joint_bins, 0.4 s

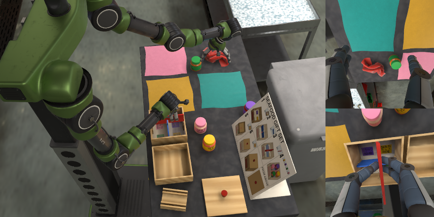R joints -53 2 91 27 -62 127, 329 170 167, 9 1 -100, 14 -99 0, 0, tips 0 -8 144, 12 9 146, -12 9 146. L joints 29 41 40 -20 -116 -33, 540 520 211, 0 0 -100, -100 0 0, 126, tips 0 75 145, 12 -74 147, -12 -74 147. Torso joints 843. Base. Camera 429 -766 1566, -9 57 -81, 100 7 -7

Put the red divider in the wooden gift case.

124 133 121 127 130 129 0 128 128 128 128 128 128 128 128 128 128 128 128 128 128 128 255 128 128 128 128 128 128 128 128 128 128 128 128 128
